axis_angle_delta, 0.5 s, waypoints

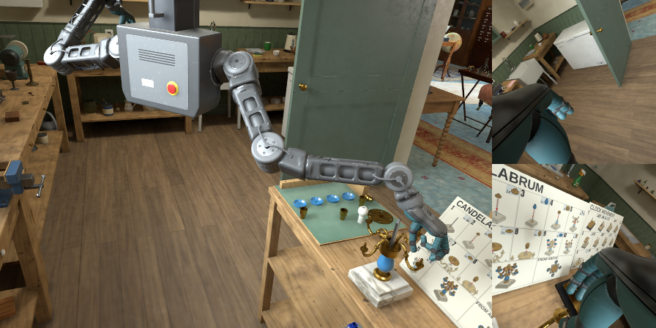R -139 -917 229, -8 -5 -100, -17 -98 6, 32, tips 15 23 125, 24 70 125, 7 71 126, -10 40 66. L 325 501 572, 0 0 -100, -100 0 0, 96, tips 15 12 123, 21 -106 124, 4 -106 125, -13 -107 122. Base. Camera -1062 -793 861, 81 37 -46, 44 -89 6

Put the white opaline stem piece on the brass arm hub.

right position: 6.4 -0.1 1.5; rotation: 0.84 0.55 -0.02 0.4; gripper: 5.4; thumb: 0.0 -1.1 0.0; index: 0.0 1.1 0.1; middle: 0.0 1.1 0.0; ring: 0.0 0.0 -0.1
left position: 0.0 0.0 0.0
base: 0.0 0.0 0.0
